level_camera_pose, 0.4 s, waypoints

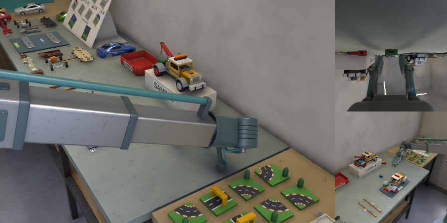R 51 585 817, -58 50 64, -73 3 -68, 41. Base. Camera 620, 1 53 85, 100 -1 0
R513646454442550564427503432041 B500500500

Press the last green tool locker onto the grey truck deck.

R512642455454573550458532415047
